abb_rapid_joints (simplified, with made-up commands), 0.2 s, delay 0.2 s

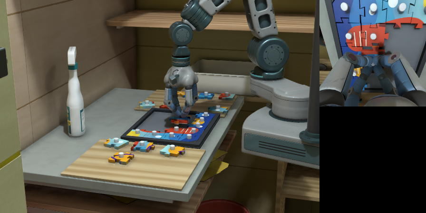R joints 35 -77 7 130 0 44 70, 411 96 65, 0 -1 -100, 88 -48 0, 8, tips 0 -13 156, 14 0 156, 0 14 157, -13 0 156. Torso joints 549. Base. Camera -466 1528 614, 53 -79 -30, -83 -55 -2
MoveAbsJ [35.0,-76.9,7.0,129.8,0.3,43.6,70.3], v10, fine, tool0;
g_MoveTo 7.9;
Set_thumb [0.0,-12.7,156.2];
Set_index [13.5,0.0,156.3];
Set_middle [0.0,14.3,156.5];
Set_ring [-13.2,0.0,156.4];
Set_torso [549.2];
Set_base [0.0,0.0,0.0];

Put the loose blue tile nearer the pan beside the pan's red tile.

MoveAbsJ [34.8,-76.9,8.4,130.6,0.3,41.4,70.5], v50, fine, tool0;
g_MoveTo 0.0;
Set_thumb [0.0,-10.2,155.1];
Set_index [7.7,-1.0,153.6];
Set_middle [1.0,9.3,153.7];
Set_ring [-7.3,-1.0,153.6];
